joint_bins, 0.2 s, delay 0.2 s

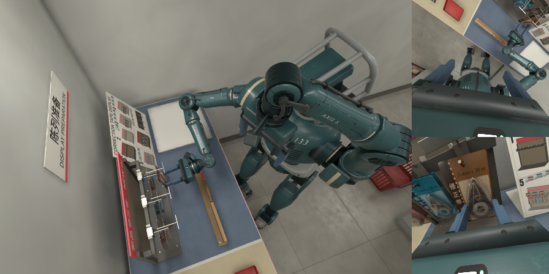R joints 62 50 -98 117 -16 -90 113, 529 -262 154, 91 -36 -23, -39 -92 -10, 52. L joints 158 2 -119 54 158 -115 49, 351 28 623, 0 0 -100, 0 -100 0, 110. Torso joints 445. Base. Camera 639 166 1106, -34 -43 -84, -77 64 -1

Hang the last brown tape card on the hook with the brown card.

126 120 120 105 101 129 143 116 128 128 128 128 128 128 128 255 128 128 128 128
